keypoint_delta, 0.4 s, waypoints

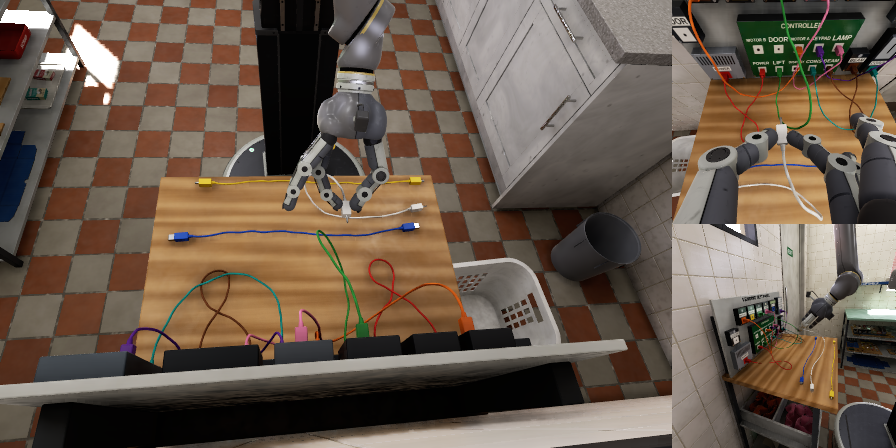R 79 563 354, 0 73 -68, -100 2 2, 11, tips 0 -20 176, 30 95 176, 0 14 178, -30 95 177. Camera 1565, 10 88 47, 99 -11 0

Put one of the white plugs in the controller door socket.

R513506424491500500511500499t500509497i500500500m500485494r500500500
